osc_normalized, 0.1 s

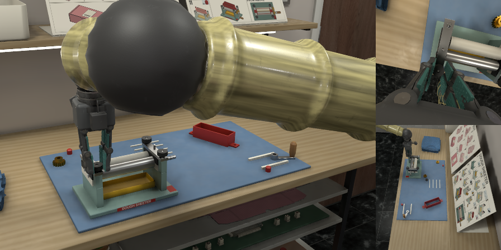R 596 -639 139, 0 0 -100, -99 -16 0, 23. Base. Camera 653 220 562, -28 -89 -37, -96 29 3

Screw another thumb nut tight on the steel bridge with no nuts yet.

[0.000, 0.000, 0.000, 0.002, 0.006, 0.009, 0.38, 0.000, 0.000, 0.000]
